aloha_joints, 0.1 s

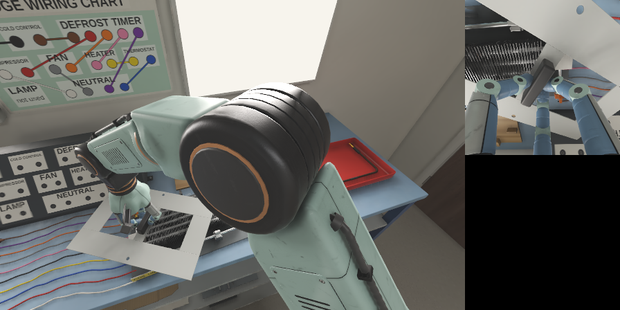R joints -39 26 88 -7 57 -17, 410 334 108, 0 1 -100, 51 86 1, 6, tips 0 -22 145, 6 3 144, -4 3 145. Torso joints 210. Base. Camera 55 185 633, 69 -22 -69, -30 -95 0
[-0.674, 0.458, 1.535, -0.125, 1.003, -0.305, 0.05, 0.000, -0.022, 0.145, 0.006, 0.003, 0.144, -0.004, 0.003, 0.145, 0.210, 0.000, 0.000, 0.000]

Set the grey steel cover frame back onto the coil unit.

[-0.625, 0.409, 1.608, -0.115, 0.973, -0.513, 0.25, 0.000, 0.009, 0.125, -0.029, -0.016, 0.108, 0.030, -0.018, 0.106, 0.210, 0.000, 0.000, 0.000]
